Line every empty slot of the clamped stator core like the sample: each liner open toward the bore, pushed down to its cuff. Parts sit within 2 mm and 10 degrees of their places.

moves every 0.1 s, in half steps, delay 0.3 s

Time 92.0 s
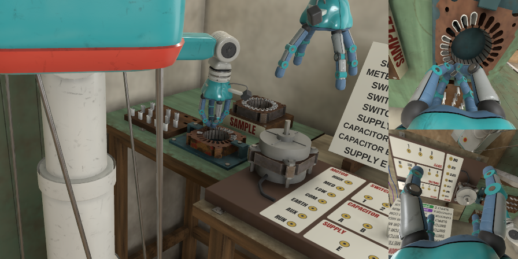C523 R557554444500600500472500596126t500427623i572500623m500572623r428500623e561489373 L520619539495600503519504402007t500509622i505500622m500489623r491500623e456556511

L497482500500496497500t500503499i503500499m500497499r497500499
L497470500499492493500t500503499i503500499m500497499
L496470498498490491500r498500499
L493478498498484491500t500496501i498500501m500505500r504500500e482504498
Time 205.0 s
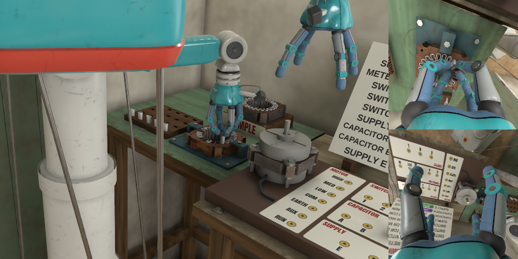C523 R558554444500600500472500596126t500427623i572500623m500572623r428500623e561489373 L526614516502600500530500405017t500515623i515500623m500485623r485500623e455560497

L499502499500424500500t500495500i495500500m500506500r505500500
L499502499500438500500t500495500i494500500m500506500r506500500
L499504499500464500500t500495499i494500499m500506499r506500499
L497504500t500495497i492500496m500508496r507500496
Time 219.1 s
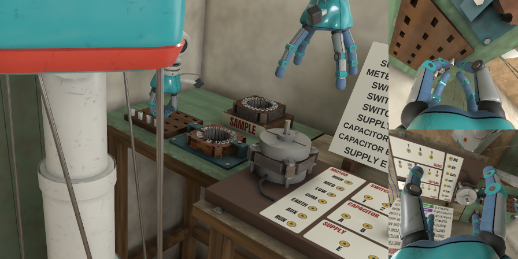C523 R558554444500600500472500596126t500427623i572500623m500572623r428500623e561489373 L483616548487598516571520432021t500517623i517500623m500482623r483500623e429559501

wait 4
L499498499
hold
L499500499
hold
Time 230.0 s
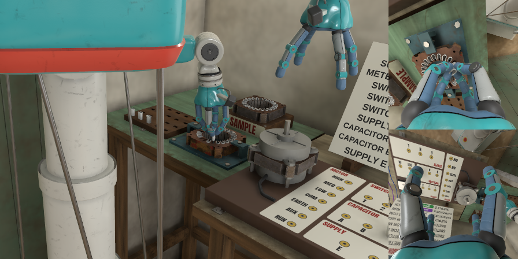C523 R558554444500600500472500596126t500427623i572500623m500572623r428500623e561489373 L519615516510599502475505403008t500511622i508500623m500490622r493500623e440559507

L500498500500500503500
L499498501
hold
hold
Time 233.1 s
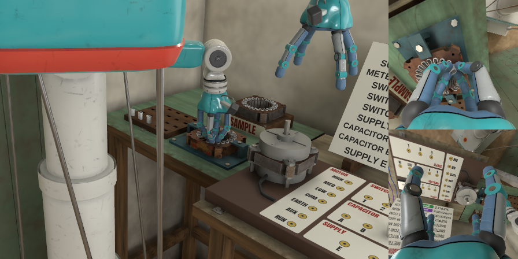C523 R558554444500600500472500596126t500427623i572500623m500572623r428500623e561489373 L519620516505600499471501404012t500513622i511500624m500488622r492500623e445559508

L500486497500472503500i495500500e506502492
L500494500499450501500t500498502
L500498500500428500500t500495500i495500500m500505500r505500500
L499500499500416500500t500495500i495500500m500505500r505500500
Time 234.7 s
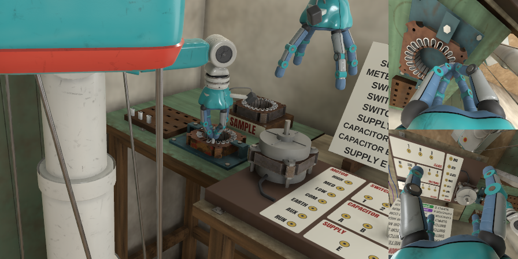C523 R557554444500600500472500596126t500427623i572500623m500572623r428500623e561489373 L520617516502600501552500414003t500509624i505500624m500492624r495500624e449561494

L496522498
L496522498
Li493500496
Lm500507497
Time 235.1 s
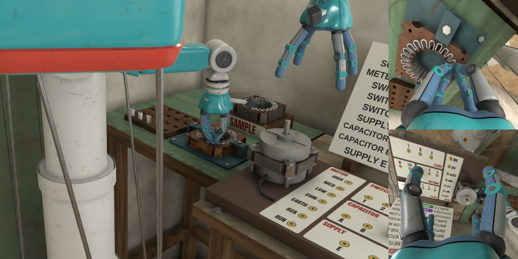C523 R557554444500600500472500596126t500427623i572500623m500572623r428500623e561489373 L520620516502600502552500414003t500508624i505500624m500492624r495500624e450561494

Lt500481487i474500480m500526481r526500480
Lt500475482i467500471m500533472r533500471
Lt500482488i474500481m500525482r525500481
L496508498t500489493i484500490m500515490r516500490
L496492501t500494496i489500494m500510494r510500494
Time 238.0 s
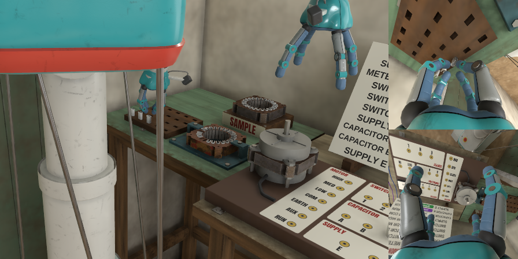C523 R558554444500600500472500596126t500427623i572500623m500572623r428500623e561489373 L476617555487598517571521433019t500516623i516500623m500483623r484500623e424557505

L499520501t500496500i496500500m500505500r504500500
L499508499i495500500m500506500
Lt500495500r504500500
Lt500495500i495500500m500506499r505500500
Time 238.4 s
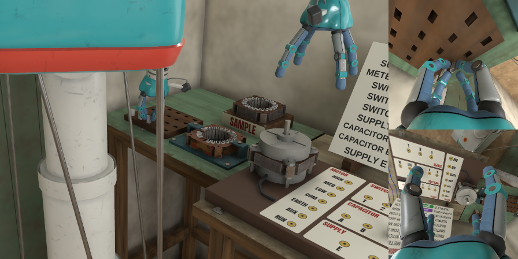C523 R558554444500600500472500596126t500427623i572500623m500572623r428500623e561489373 L475623556486598515570521432019t500516623i516500623m500484623r484500623e425558505

L499498501t500501500i495500500m500502499r505500500
Lt500501500i495500500r505500500
Li494500500m500501499r505500500
Li494500500r500500499
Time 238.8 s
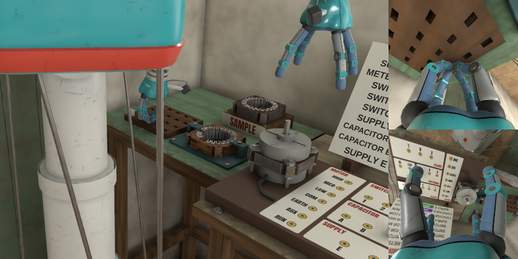C523 R558554444500600500472500596126t500427623i572500623m500572623r428500623e561489373 L475624556486598515570521432011t500512624i511500623m500488624r488500623e425558505

Lt500497499i496500498m500505498r504500498
Lt500495498i494500496m500507497r507500496
Li495500496
L499494499
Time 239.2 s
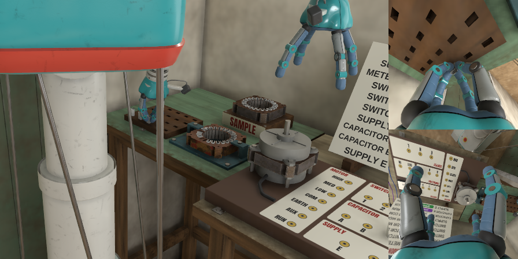C523 R558554444500600500472500596126t500427623i572500623m500572623r428500623e561489373 L475624556486598515570521432013t500514624i507500625m500488624r489500624e425558505

L499488499i496500497
L500472500
L500456500
L507448496500498500500e494496508
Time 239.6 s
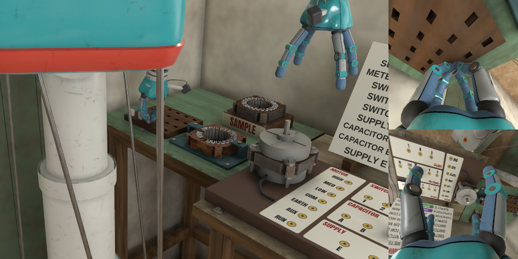C523 R558554444500600500472500596126t500427623i572500623m500572623r428500623e561489373 L475623556486598516570521432010t500512623i507500623m500489623r490500624e425558505

L519452488499496499500
L548470470497490497500
L577488451497484497500
L605496437496478496500
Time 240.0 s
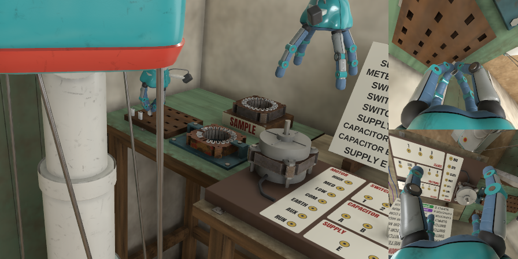C523 R558554444500600500472500596126t500427623i572500623m500572623r428500623e561489373 L477614555486598515571521433010t500512623i507500623m500489623r490500624e424557506

L616498429496476496500
L611498431496478496500
L590498445496482496500
L558502463499488496500i497500499
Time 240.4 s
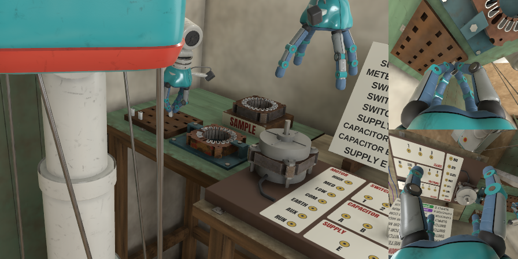C523 R558554444500600500472500596126t500427623i572500623m500572623r428500623e561489373 L495612544487599511580517442010t500512623i507500623m500489623r490500624e436560502

L529506479500494497500e521498497
L509510492
L500508500
L499504501
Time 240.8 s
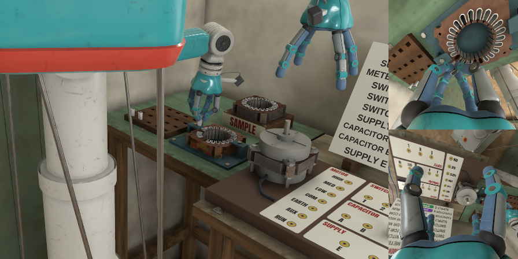C523 R558554444500600500472500596126t500427623i572500623m500572623r428500623e561489373 L512613534489599508586514452010t500512623i507500623m500489623r490500624e452560497

hold
hold
hold
hold
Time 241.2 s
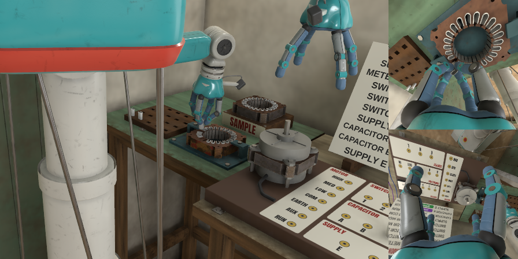C523 R558554444500600500472500596126t500427623i572500623m500572623r428500623e561489373 L513614533489599508587513452010t500512623i507500623m500489623r490500624e453560497

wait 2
L499502501490506495500t500491495i490500494m500513493r514500492
L498506504482510492500t500485491i481500488m500521486r522500485
L497508506486508494500t500480487i474500481m500529479r529500478
L499508501m500528479r529500478
L496514498t500485491i482500488m500522485r523500484
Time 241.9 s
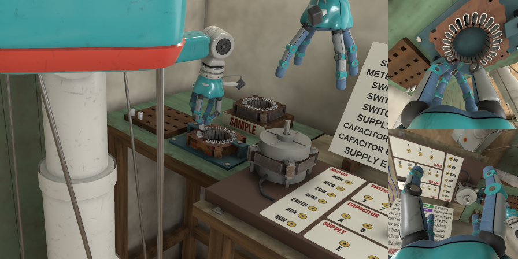C523 R558554444500600500472500596126t500427623i572500623m500572623r428500623e561489373 L512615534492600502585508448008t500511623i506500623m500490623r491500623e453560498

L496518496
L494522497t500484490i481500487m500524484r525500483
L494526497t500482488i478500484m500526481r527500480
L494522497t500481487i476500482m500529478r529500477
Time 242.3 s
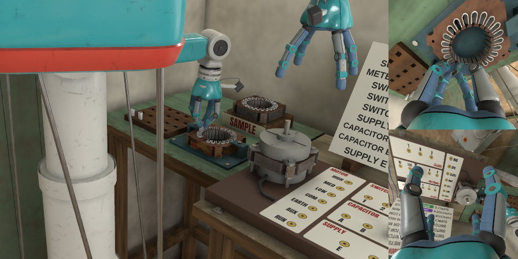C523 R558554444500600500472500596126t500427623i572500623m500572623r428500623e561489373 L512617534493600500584505446007t500511622i506500622m500490623r491500623e453560499

L494518497t500480487i473500478r530500477
hold
hold
hold
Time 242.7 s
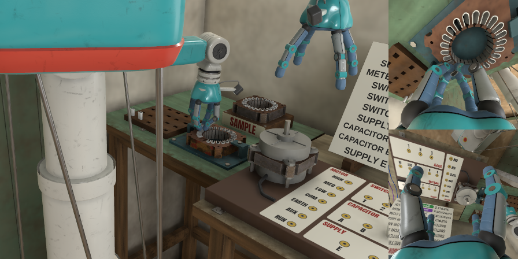C523 R557554444500600500472500596126t500427623i572500623m500572623r428500623e561489373 L512619534494600500584505446007t500510622i505500622m500490622r491500622e453560499

hold
hold
L496504498t500490494i485500490m500516490r517500490
L499498499t500499500i499500500m500501500r501500500
L499496499t500501500i501500500m500499500r499500500
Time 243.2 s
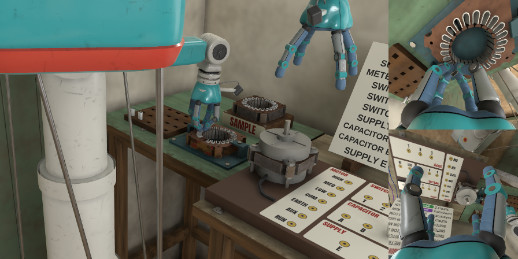C523 R557554444500600500472500596126t500427623i572500623m500572623r428500623e561489373 L512620534494600500584505446007t500510622i505500622m500490622r491500622e453560499

L499492499t500503500i502500500m500498500r498500500
L499480499500498497500t500503499i503500499m500497499r498500499
L499468499502494493500
L497470497503490492500r499500499
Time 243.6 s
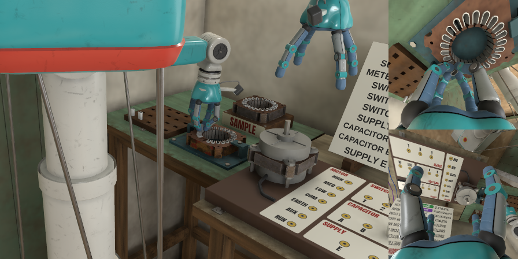C523 R558554444500600500472500596126t500427623i572500623m500572623r428500623e561489373 L512619534493600500584505446011t500512623i507500623m500488623r489500624e453560499

L497478497503494492500t500497501i498500501m500503500r504500500
L499486499500518494500t500497501m500503501
L500494500500546497500
L499498501500570500500t500496500i496500500m500504500r505500500
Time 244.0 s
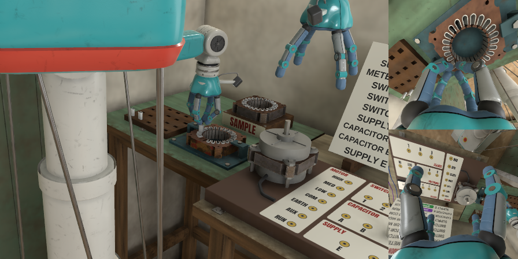C523 R558554444500600500472500596126t500427623i572500623m500572623r428500623e561489373 L512614533498600501587502450015t500515622i509500622m500486622r487500623e451560497

L499500501500584500500t500496500i495500500m500505500r505500500e475492550
L497502500500578500500t500496500m500505500r505500500
L497502500500560500500t500495500m500505500r505500500
L500502500500534500500t500494499m500507499
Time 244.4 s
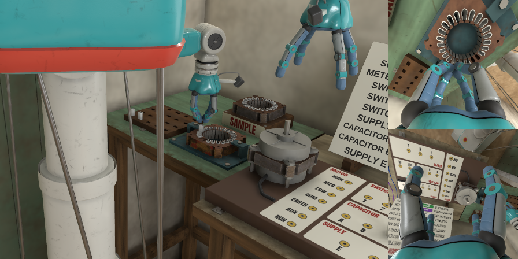C523 R558554444500600500472500596126t500427623i572500623m500572623r428500623e561489373 L513613533500600501561501421008t500511623i507500623m500489623r492500623e448560500

L500504500500512500500
L499508499t500495497i492500496m500508496r508500496
L496512498t500494497i491500496m500510495r509500495
L494512497r510500496
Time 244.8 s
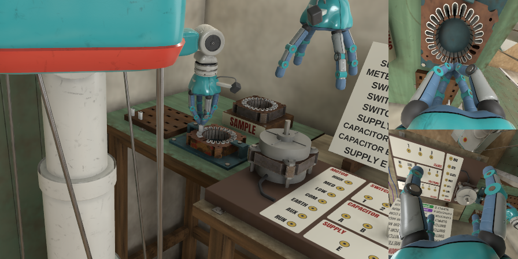C523 R558554444500600500472500596126t500427623i572500623m500572623r428500623e561489373 L512615533500600502528502404004t500509624i506500625m500491625r494500625e444559508

L493518498i489500498m500509495
L494524497
L496528498t500494497
L494530497
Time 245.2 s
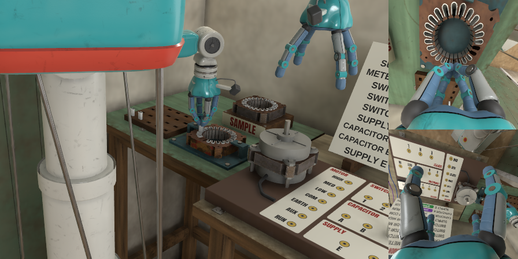C523 R557554444500600500472500596126t500427623i572500623m500572623r428500623e561489373 L512616533500600502528502404003t500508624i506500625m500492625r495500624e444559508

L493530498i492500493r507500495
L493530498m500509495
L493530498i492500494r508500496
L492530497i490500497m500508496
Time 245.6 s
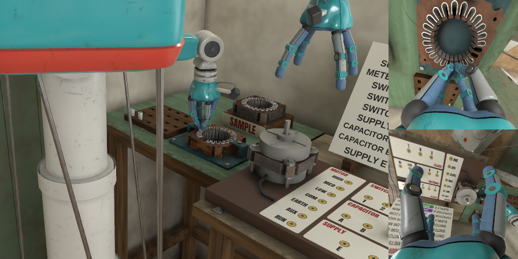C523 R558554444500600500472500596126t500427623i572500623m500572623r428500623e561489373 L512618533501600502528502404004t500509624i505500627m500492625r495500625e444559507

L492532497t500488492i480500490m500518489r518500491
Lt500484490i474500485m500523484r523500486
Lt500483489i474500483m500525483r525500484
Lt500483489i472500481m500526482r526500482
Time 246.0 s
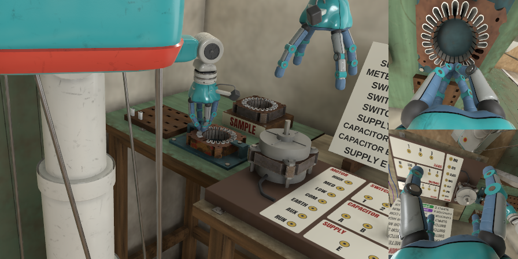C523 R557554443500600500472500596126t500427623i572500623m500572623r428500623e561489373 L513619534502600503528502404003t500508624i504500625m500492624r495500624e445559507

Lt500482488i471500480m500526481r527500481
Lt500481488i470500479m500527480r528500480
L489522497t500481487i469500478m500528479r530500479
L489508497t500483489i473500481m500525482r526500482
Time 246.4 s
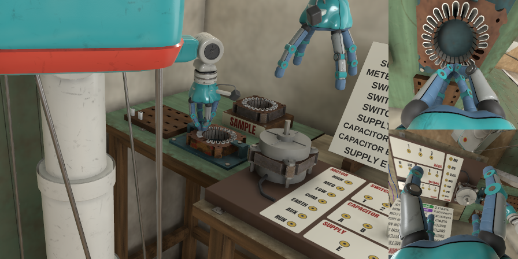C523 R557554443500600500472500596126t500427623i572500623m500572623r428500623e561489373 L513619534502600503528502404001t500507623i503500626m500493624r495500624e445559507

L487490498t500487491i479500485m500520486r520500486
L486470502498498504500t500498496i494500493m500506494r505500494
L468466516501490504500t500508499i509500497m500493499r490500498
L449480530504482504500t500510500i514500498m500489500r487500499
L424494550508472506500
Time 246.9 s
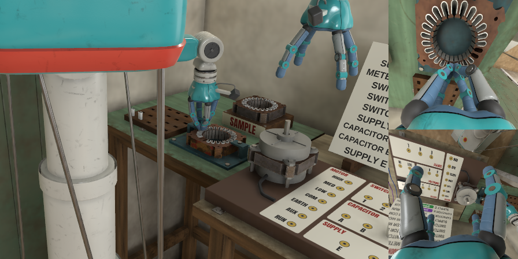C523 R558554444500600499472500596126t500427623i572500623m500572623r428500623e561489373 L512618534500600502528502404001t500507623i504500626m500493624r495500625e444559507

L402498565512466508500i509500500m500494501e437494506
L391498570514462506500t500501500e432490505
L388500573515462505500i501500500r499500500
L396504568515464505500
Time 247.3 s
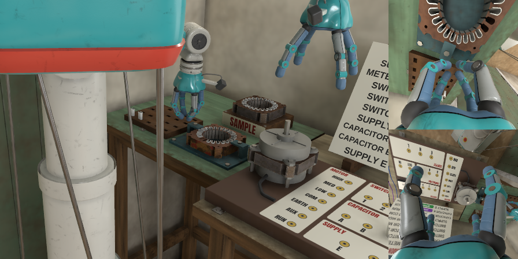C523 R558554444500600500472500596126t500427623i572500623m500572623r428500623e561489373 L499615542496600506543507410020t500517623i515500623m500484623r485500623e438559507

L411508557513468505500i499500500
L437508541508478503500m500501500
L464506522504488502500t500499500r501500500
L484502509503494500500
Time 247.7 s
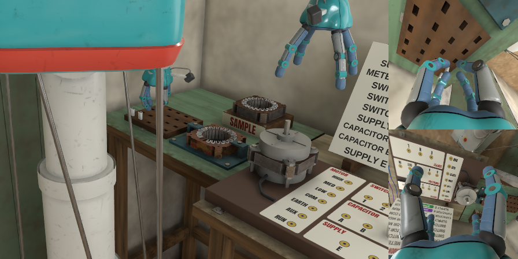C523 R558554444500600500472500596126t500427623i572500623m500572623r428500623e561489373 L474616558488598515567519428021t500517623i517500623m500483623r483500623e422556508

hold
hold
hold
hold
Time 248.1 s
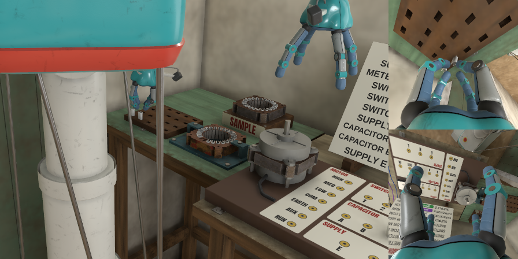C523 R558554444500600500472500596126t500427623i572500623m500572623r428500623e561489373 L469617562487598516571521433020t500516623i517500623m500484623r483500623e420556507

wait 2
L497516500499502501500
L496534501
L499532501
L500520500501500501500t500497500i496500500m500505500r504500500
L499510499t500496500i495500500r505500500
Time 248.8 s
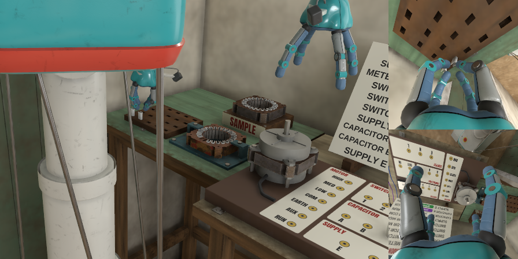C523 R558554444500600500472500596126t500427623i572500623m500572623r428500623e561489373 L469618562487598516571521433019t500516623i517500623m500484623r484500623e421556507

L499502499500500500500t500496500i495500500m500506500r505500500
Lt500496501i494500500m500506500r505500500
Lt500500501i494500500m500501500r505500500
Lt500501500i494500500m500501499r505500500
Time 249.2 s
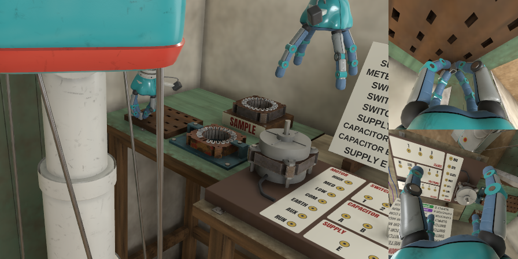C523 R558554444500600500472500596126t500427623i572500623m500572623r428500623e561489373 L469624562486598516570522432015t500514623i515500623m500486624r486500623e422556507

Li494500500r506500500
Lt500496498i497500498m500504498r503500498
Lt500493498i494500496m500508497r506500496
hold
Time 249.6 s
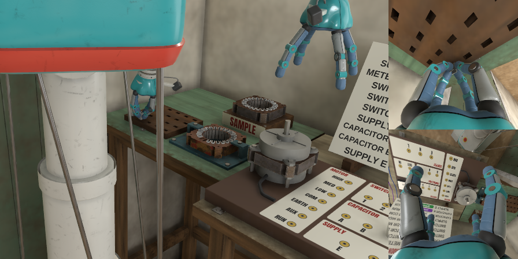C523 R558554444500600500472500596126t500427623i572500623m500572623r428500623e561489373 L469624562486598516570521432012t500513624i509500624m500488624r490500624e422556507

Lt500495498r506500496
L499494501r506500497
L499488501
L500472500
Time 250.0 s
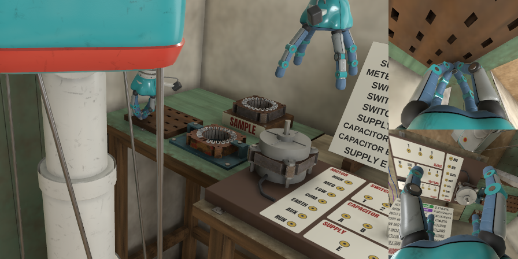C523 R558554444500600500472500596126t500427623i572500623m500572623r428500623e561489373 L469624562486598516570521432010t500512624i508500623m500489624r491500624e422556507

L500456500500502500500
L503448494500506500500
L512452486497514500500e488494511
L534470469494534500500e494494514
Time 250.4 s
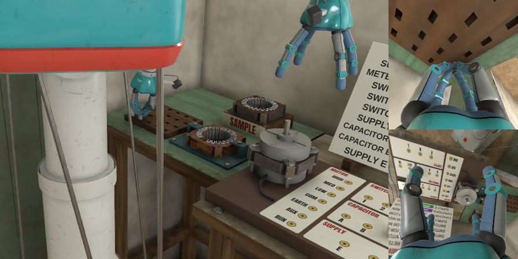C523 R558554444500600500472500596126t500427623i572500623m500572623r428500623e561489373 L469621562486598516570521432010t500512624i508500623m500489624r491500623e422556507

L555488450492554500500m500508496
L572496431490572501500
L583498422489582499500
L584498417490586498500i496500498r505500498
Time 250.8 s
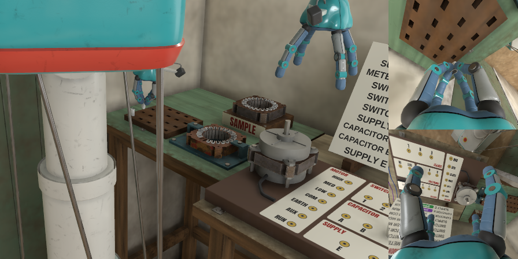C523 R557554444500600500472500596126t500427623i572500623m500572623r428500623e561489373 L473612559488598516561520423010t500512624i508500623m500489624r491500623e419555509

L586498416493588498500
L587496418497588497500
L584498420497584497500
L575498428499576496500e546496526
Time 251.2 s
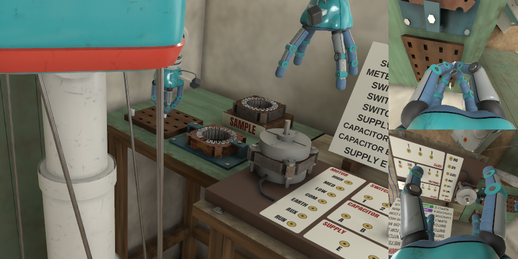C523 R558554444500600500472500596126t500427623i572500623m500572623r428500623e561489373 L490612542496599513508513401010t500512624i508500623m500489624r491500624e423555512

L564498439500566497500
L540502458500544497500
L519506480500522497500
L506508492
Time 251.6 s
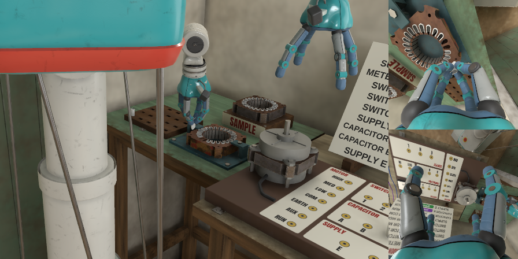C523 R558554444500600500472500596126t500427623i572500623m500572623r428500623e561489373 L508612525506599511448513415010t500512624i508500623m500489624r491500624e433555517

L501508499
hold
L497500500500500500500
hold
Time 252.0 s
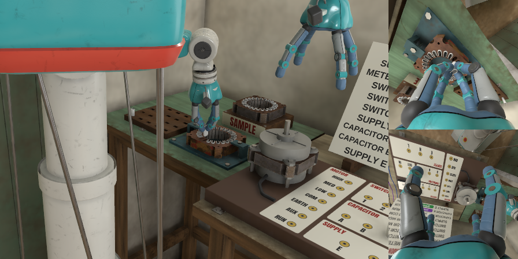C523 R558554444500600500472500596126t500427623i572500623m500572623r428500623e561489373 L514614519509599510431514429010t500512624i508500623m500489624r491500624e437555518

hold
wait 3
L503500500492492510500t500489494i489500494m499515491r513499493
L503502500486486518500t500482489i478500486m499525483r523500485
L504502499490490512500t500476484i471500477m499532474r530500476
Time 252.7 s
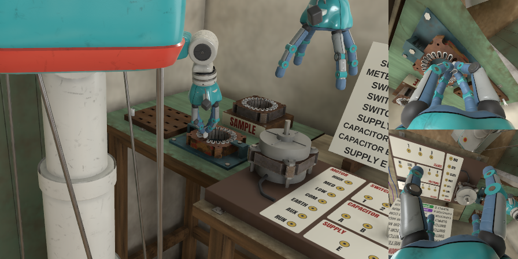C523 R558554444500600500472500596126t500427623i572500623m500572623r428500623e561489373 L514614519510599510431514429010t500512624i508500623m500489624r491500624e437555518

L501504499t500477484
L499504499
L497506500
L497512500t500477484i473500479
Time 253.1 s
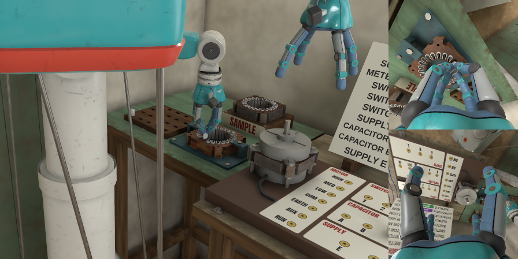C523 R558554444500600500472500596126t500427623i572500623m500572623r428500623e561489373 L515615519501600504435504424008t500511623i506500623m500490623r492500623e442555517

L496518498
L496522498
L494526500m499531475r529499478
L494522500
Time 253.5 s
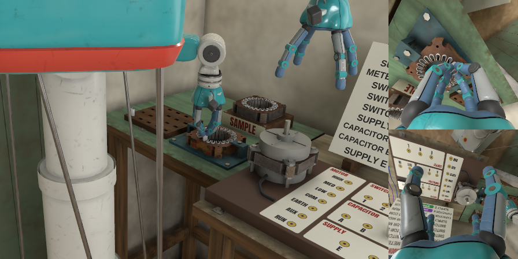C523 R558554444500600500472500596126t500427623i572500623m500572623r428500623e561489373 L515617519501600504435504424007t500511623i506500622m500490623r492500623e442555517

Lt500478485i471500476m500530477r530500476
hold
hold
hold
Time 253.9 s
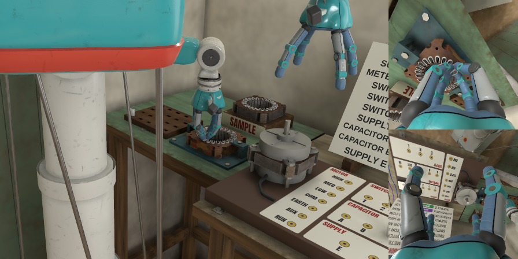C523 R557554444500600500472500596126t500427623i572500623m500572623r428500623e561489373 L515619519502600504435504424007t500511623i506500622m500491622r492500623e442555516

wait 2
L497506500t500488494i484500490m500517490r517500490
L500498500t500499500i499500500m500501500r501500500
L500496500t500502500i501500500m500499500r499500500
L500494500t500502500i502500500m500498500r498500500
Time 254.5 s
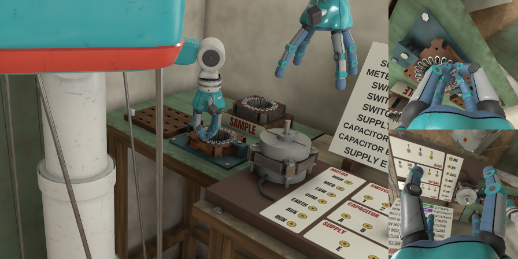C523 R557554444500600500472500596126t500427623i572500623m500572623r428500623e561489373 L515619519501600504435504424007t500511623i506500622m500491622r492500623e442555516

L497484500497502500500t500503499i503500499m500497499r497500499
L497470500497506500500t500503499i503500499m500497499
L496470498497508500500i503500499r498500499
L496478498494506500500t500495500i497500501m500504501r505500500
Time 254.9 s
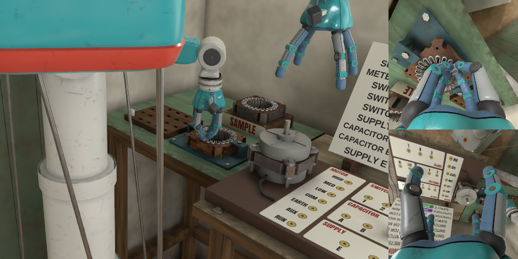C523 R558554444500600500472500596126t500427623i572500623m500572623r428500623e561489373 L515619519501600504435503424013t500514624i508500623m500488623r489500624e443556517

L497488500496482498500t500495500i497500501m500503501r504500500
L499494501499454499500m500504500
L499498499499430501500t500495500i495500500m500506500r505500500
L497500497499418501500t500495500i495500500r505500500
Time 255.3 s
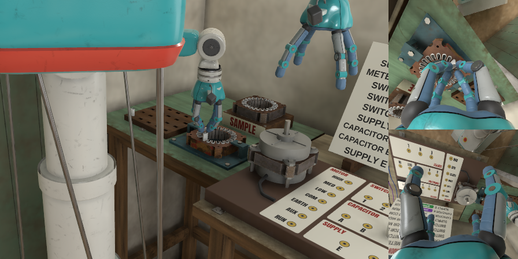C523 R558554444500600500472500596126t500427623i572500623m500572623r428500623e561489373 L514614519501600500433501426014t500514623i510500623m500487623r488500623e442555518

L497502497500422500500i495500500m500505500r505500500
L499504499500438500500t500494500m500507499r505500499
L500504500500466500500t500495499m500505498r503500499
L499504501501488501500t500494497i491500495m500509495r508500496
